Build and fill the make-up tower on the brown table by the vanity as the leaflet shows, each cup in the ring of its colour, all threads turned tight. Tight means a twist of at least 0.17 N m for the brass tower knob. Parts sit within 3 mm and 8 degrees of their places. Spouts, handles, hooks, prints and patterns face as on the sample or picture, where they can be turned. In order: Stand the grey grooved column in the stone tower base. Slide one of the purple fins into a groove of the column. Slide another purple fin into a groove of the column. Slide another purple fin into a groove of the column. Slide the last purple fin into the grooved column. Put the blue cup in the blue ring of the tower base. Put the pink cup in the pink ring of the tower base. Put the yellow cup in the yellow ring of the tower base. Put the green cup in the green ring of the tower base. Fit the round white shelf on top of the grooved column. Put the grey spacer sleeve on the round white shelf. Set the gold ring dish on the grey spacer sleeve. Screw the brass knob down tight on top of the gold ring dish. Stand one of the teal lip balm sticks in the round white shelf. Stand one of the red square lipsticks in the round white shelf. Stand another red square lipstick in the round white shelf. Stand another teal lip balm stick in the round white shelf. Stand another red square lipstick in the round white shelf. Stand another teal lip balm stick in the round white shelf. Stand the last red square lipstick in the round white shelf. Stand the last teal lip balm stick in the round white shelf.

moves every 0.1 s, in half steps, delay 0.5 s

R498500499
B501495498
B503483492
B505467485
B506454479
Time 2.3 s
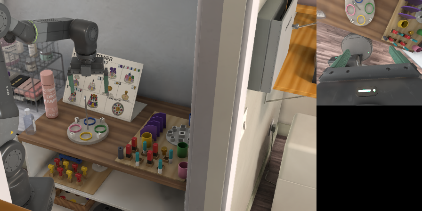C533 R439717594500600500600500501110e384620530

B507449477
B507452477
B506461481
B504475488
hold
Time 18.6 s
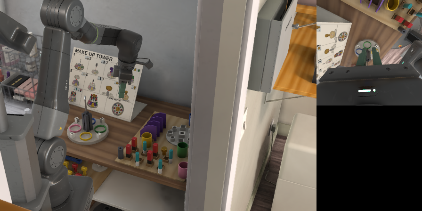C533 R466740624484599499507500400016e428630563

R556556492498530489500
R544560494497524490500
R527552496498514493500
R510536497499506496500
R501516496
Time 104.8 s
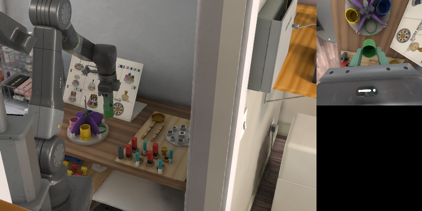C533 R450751623501600500514500599040e420628563

hold
hold
hold
hold
R501498496
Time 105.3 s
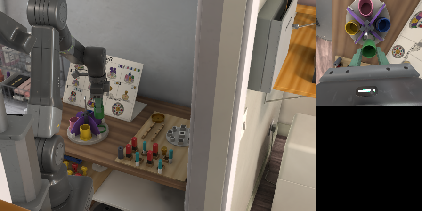C533 R442756627500600500501500600040e416630568

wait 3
R498512499
R498526499
R500540500
R501550498
R499548497
R499538497
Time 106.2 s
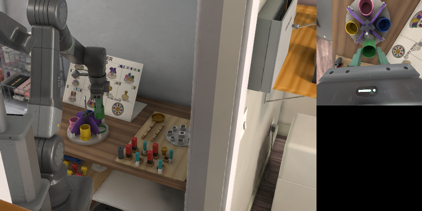C533 R442757626500600500501500600040e417630569

R499526497
R500514500
R500508500
R499508497
hold
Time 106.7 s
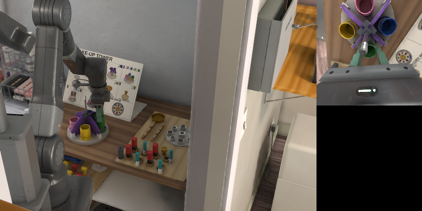C533 R442768626500600500501500600040e418635576

hold
hold
R500498500500500500510
R500498500500500500506
hold
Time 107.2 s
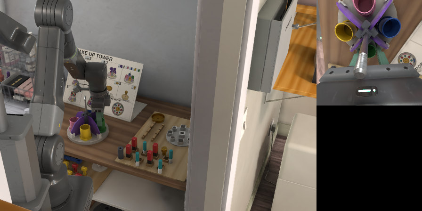C533 R442773626500600500501500600040e418637580

hold
hold
hold
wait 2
R499486497
R503472497
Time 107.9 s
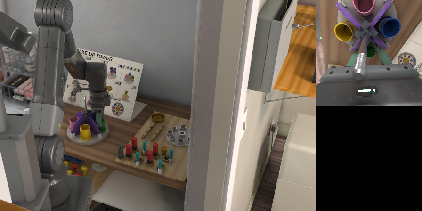C533 R442773627500600500501500600046e418637580

R516462495
R535458495500502500496
R566464493500504500500
R591478489500504500500
R602490486500504500500
R606498488500504500500
R606502488498506499496
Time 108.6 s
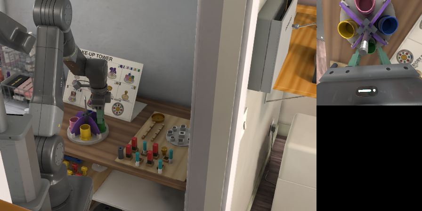C533 R443767626500600500502500600046e418635576

R604506487499506497500
R604510487501504498500
R603510489501504498500
R603512489501506498500
R601514488
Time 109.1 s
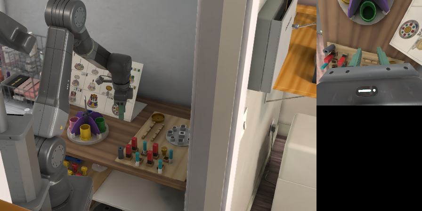C533 R471762624499600500506500600038e434636574

R601520488500504500500
R599524487500506500500
R589532488
R573536491501504498500
R546534495
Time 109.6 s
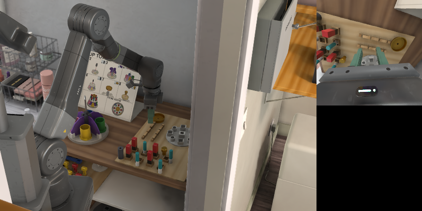C533 R500766621500600500511500599038e450644577

R520528496
R505516498
hold
hold
hold
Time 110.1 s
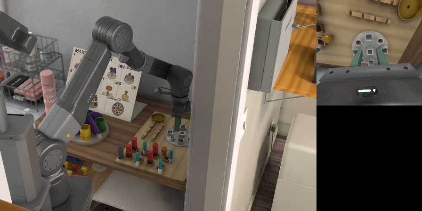C533 R523773618499600500515500599038e464654580

hold
hold
R496496499
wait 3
R498508499
R501518498
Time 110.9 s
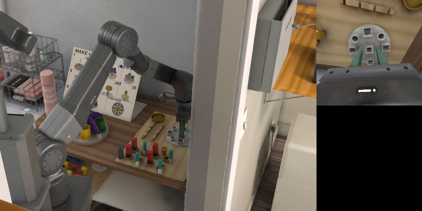C533 R526778618500600500515500599038e467657581

R499522497
R499520497
R498510499
hold
hold
R498498499501500498479
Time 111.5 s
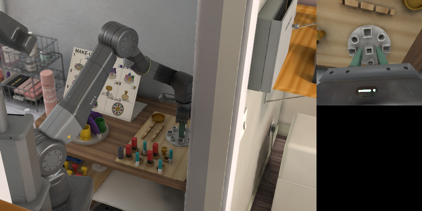C533 R526779618500600500515500599038e468659581

hold
hold
R499498497
hold
hold
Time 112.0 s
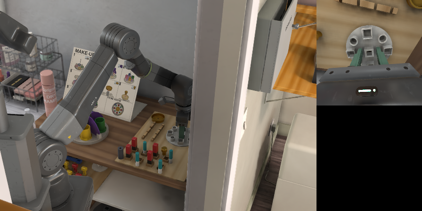C533 R526782618500600500515500599038e468660582

R498498499500500500492
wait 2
R497484497
R492468497500498500500
R474448502500492500500
R450438504500488500500
R430434506500482500500
R418436506500478500500
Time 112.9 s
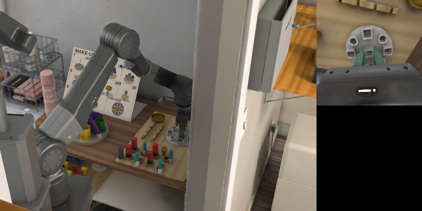C533 R526782618500600500515500599023e468660582

R411440508500476500500
R409444507499476502500
R409446507499476502500
R409446507500476500500
R407448506500476500500
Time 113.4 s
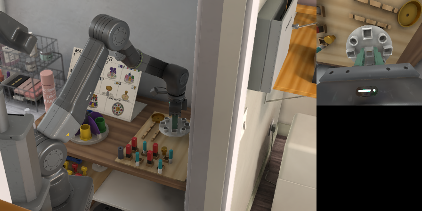C533 R514767619501600500503500600023e455646577

R407450506499476502500
R407450506499474502500
R406450508500474500500
R404452507500474500500
R404454507500474500500
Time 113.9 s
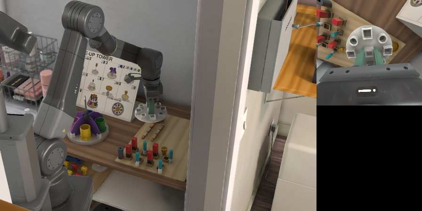C533 R491754621501600500482500598023e440636571

R404456507501474503500
R404460507501474503500
R402466509500474500500
R402474509500474500500
R413494506499478502500
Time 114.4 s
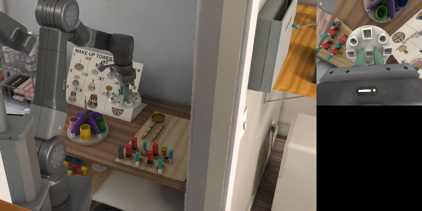C533 R463739624501600500456501590023e421627558

R428512505499482502500
R456524504500488500500
R483526501
R496516499
hold
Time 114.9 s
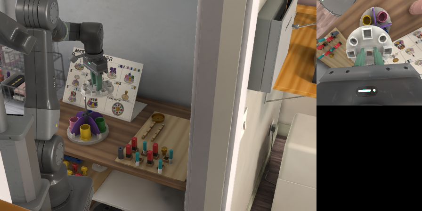C533 R438731626501600500437500578023e413624551

hold
hold
hold
R503498499
R503500499
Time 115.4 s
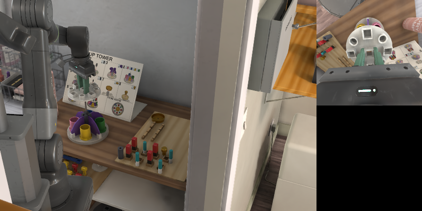C533 R428736627501600500430501572023e410624553

R503500499
hold
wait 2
R499512497
R499530497501500503500
R498548499
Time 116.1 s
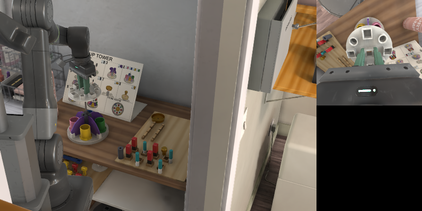C533 R428736627501600500430500572023e410624553

R499558497
R499562497
R501560498
R501546498
R501530498
R499518497
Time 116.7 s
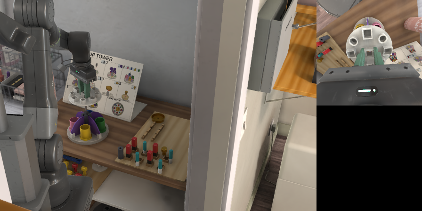C533 R428743627499600500430499572023e410625557

R498512499
R501510498
R501510498
R501506498
hold
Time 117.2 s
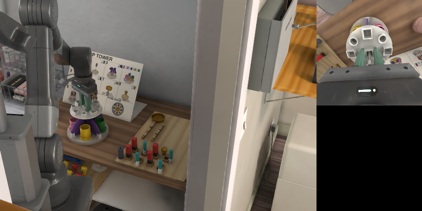C533 R428758627499600500430499572023e411630568

hold
R498500499500500500510
hold
hold
hold
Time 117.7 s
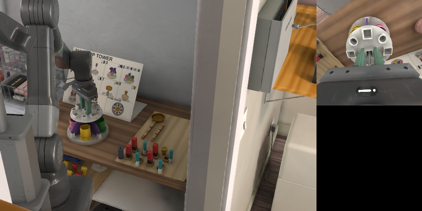C533 R428760627499600500430499572023e411631570

R501498498
hold
hold
hold
R499486497
R499472497
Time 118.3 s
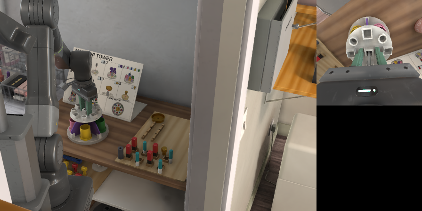C533 R428760627500600500430500572033e410631570

R501456498
R501442498
R504422493
R512410483500504500500
R526424469500510500500
R539450454500516500500
R554484440500520500500
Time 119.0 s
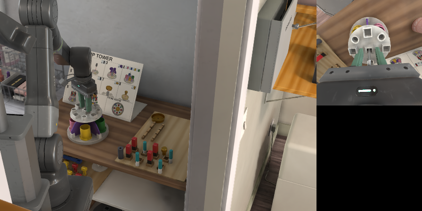C533 R428753627499600500430499572033e410628563

R563512428498524499500
R563534426498524499500
R560548430499524497500
R557554431501524498500
R557556433500522500500
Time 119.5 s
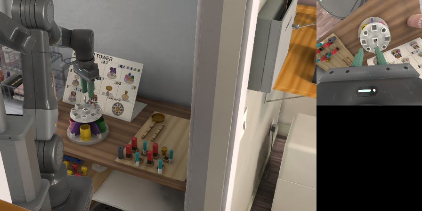C533 R435735619499600501437499578033e412622545

R556560435498522499500
R553564438499520497500
R546566446501518498500
R538564458500514500500
R524552474498508499500
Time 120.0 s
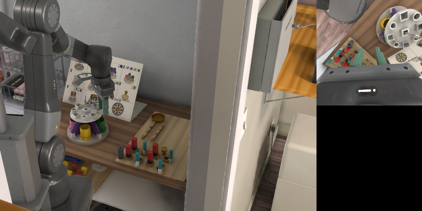C533 R452746599500600501457499590033e418622545

R509536486499504497500
R502516494
hold
hold
hold
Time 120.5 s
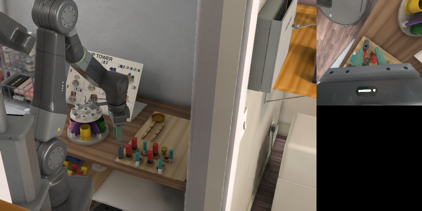C533 R465764585499600500472500596033e429627555

R498500499
R498502499
R498510499
R498520499
R500528500
R500530500
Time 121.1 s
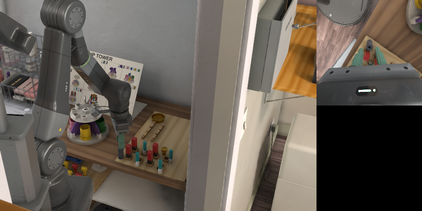C533 R466768584500600500473500596033e430628557

R498528499
R498522499
R498512499
hold
hold
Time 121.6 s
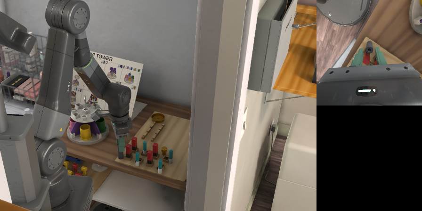C533 R466773584500600500473500596033e433630561

R500500500500500500484
hold
hold
hold
hold
hold
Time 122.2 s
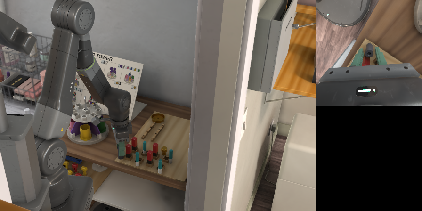C533 R466777584500600500473500596033e436632566

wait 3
R498498499
hold
hold
R498486499500500500495
R495470502
R485450512
R477436524
R464430538
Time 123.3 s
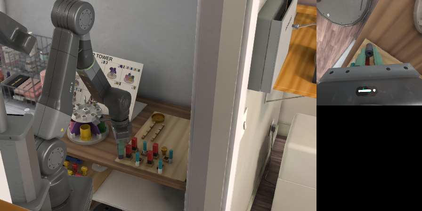C533 R466777584500600500473500596020e436632566

R455428550
R452430553
R452434555
R448436558
R448436560
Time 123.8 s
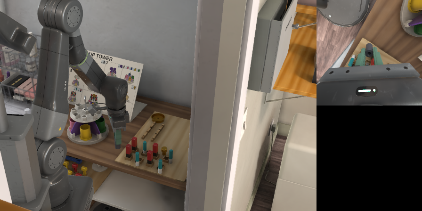C533 R461763589500600500473500596020e425626555

R448438560
R446440560
R446444560
R446450560
R451462557
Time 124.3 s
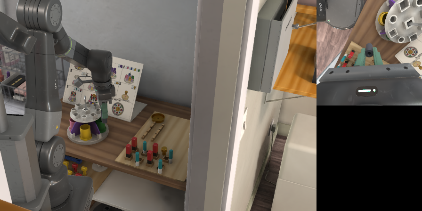C533 R448746604501600500473501596020e416623547

R459476547
R473496531
R484512516
R494512506
hold
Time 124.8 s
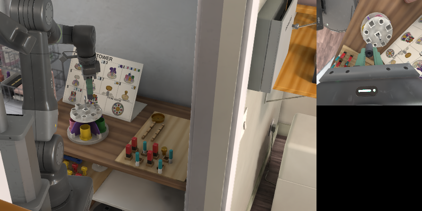C533 R433730620501600500473500596020e411622545

hold
hold
hold
R501508498
R503516499
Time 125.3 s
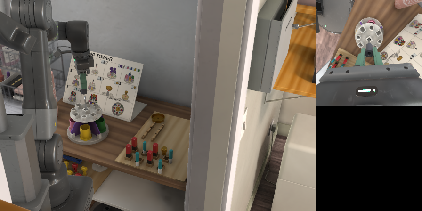C533 R428730627500600500473500596020e410623550

R502516501
R500514500
R499516497
R499522497
R501538498
R501550498
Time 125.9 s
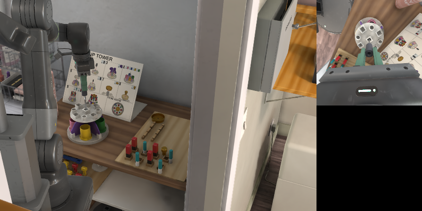C533 R428733627500600500473500596020e410624552

R500552500
R498544499
R499530497
R501516498
R501506498
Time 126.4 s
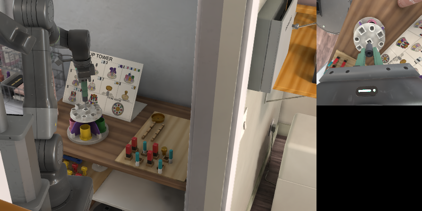C533 R428741627500600500473500596020e410625555

hold
hold
R499500497500500500511
hold
hold
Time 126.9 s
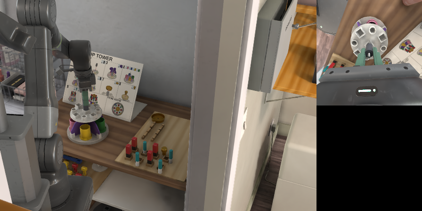C533 R428750627500600500473500596020e410627562

R500500500
hold
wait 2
R501486498
R501472498
R503460499
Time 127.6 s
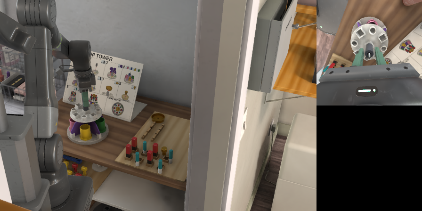C533 R428750627500600500473500596031e410627562

R508456501
R531458508
R554470514500500500540
R577490522500500500540
R592510527500500500540
R598524529500500500536
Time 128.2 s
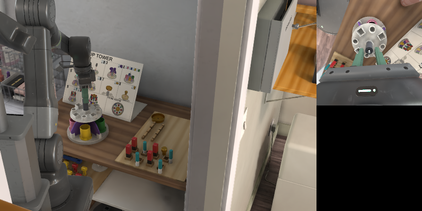C533 R429743627500600500473500596031e410625557

R594532528
R593538525
R593540525
R590542527
R588546526
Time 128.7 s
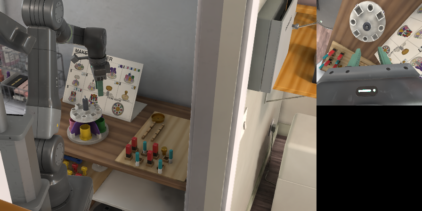C533 R448740633499600500473500596069e419629565

R586548525
R585552525
R581558523
R573564521
R560568516
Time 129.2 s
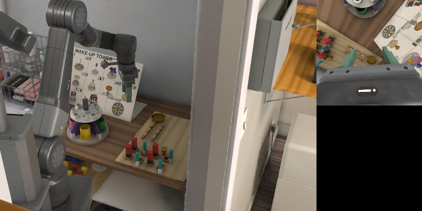C533 R471750640499600500473500596073e430637577

R545566511
R523552506
R508536503
R500516500
R499504497
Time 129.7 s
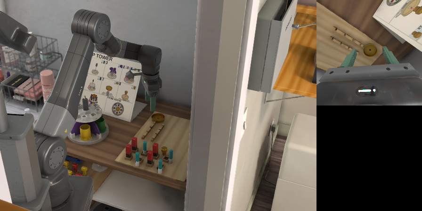C533 R495766647499600499473500596073e446653591

hold
hold
hold
hold
R498496499
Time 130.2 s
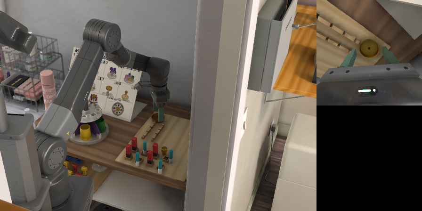C533 R501779649500600500473500596073e452662596

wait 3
R497506497
R497516497
R498518499
R498516499
R499510497
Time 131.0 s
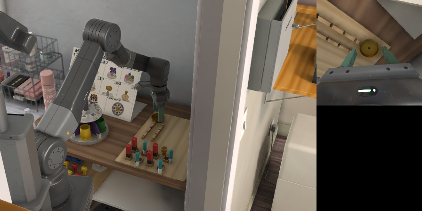C533 R501779649500600500473500596073e452662596

hold
hold
R498498499501502498482
hold
R498498499500500500500
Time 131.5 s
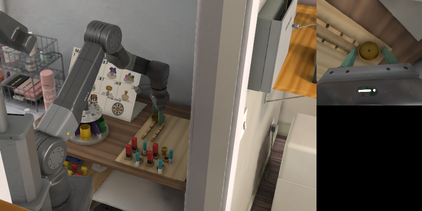C533 R501783649500600500473500596073e453664598

hold
R499498497
hold
R499498497500500500495
hold
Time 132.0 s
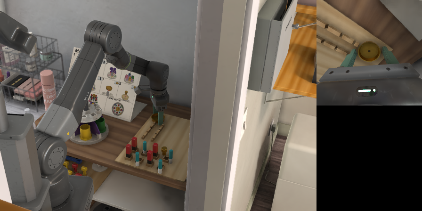C533 R501784649500600500474500597063e453664598

R498498499
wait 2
R496484499500500500504
R492466497
R475446492
R455432484
R435428480
R423430478
R418434474
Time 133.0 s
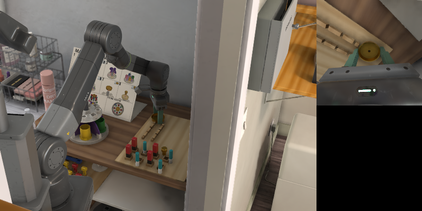C533 R501782649500600500474500596059e453663597

R416436473
R414440475
R412442474
R412442472
R412442472
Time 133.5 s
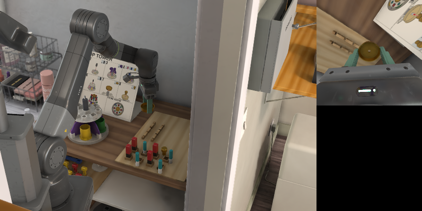C533 R485764644500600500474500596059e439645586

R410444471
R410448473
R408452473
R409458471
R416472473
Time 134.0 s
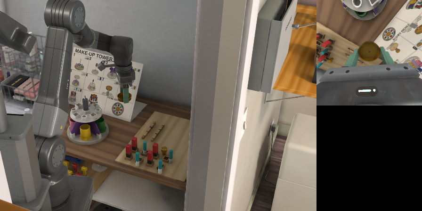C533 R464749638500600500474500596059e426634574

R429488478
R454508486
R477520492
R492516497
hold
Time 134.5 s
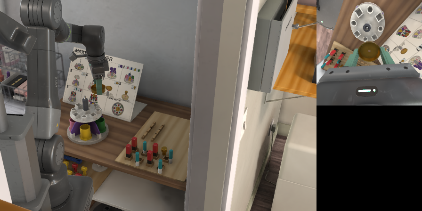C533 R439735630501600500474500596059e413625557

hold
hold
hold
hold
R503500499
